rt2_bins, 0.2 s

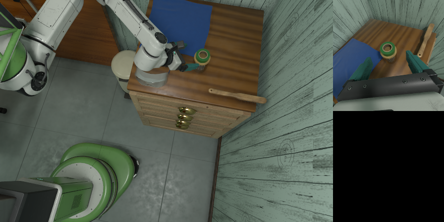R 599 -507 167, 49 -65 -58, -80 -60 0, 94. Camera 119 -500 987, 27 5 -96, 19 -98 0

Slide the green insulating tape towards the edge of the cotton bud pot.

0 136 119 123 128 128 128 0
